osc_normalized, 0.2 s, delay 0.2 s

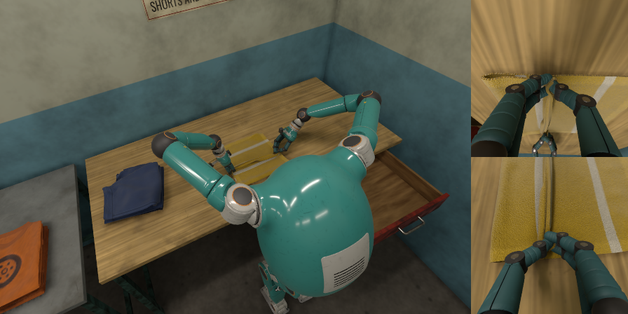R 460 -166 828, 0 64 -77, 100 1 0, 0, tips 0 -2 145, 12 0 145, -12 9 148. L 462 108 830, 0 -26 -96, 100 0 0, 0, tips 0 6 146, 12 -4 148, -12 -5 147. Base. Camera -370 388 1871, 63 -24 -73, -43 -90 -8

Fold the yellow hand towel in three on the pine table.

[-0.002, 0.000, 0.025, 0.000, 0.000, 0.000, 1.00, 0.000, 0.000, 0.000, 0.000, 0.000, 0.000, 0.000, 0.000, 0.000, -0.004, 0.000, 0.025, 0.000, 0.000, 0.000, 1.00, 0.000, 0.000, 0.000, 0.000, 0.000, 0.000, 0.000, 0.000, 0.000, 0.000, 0.000, 0.000]
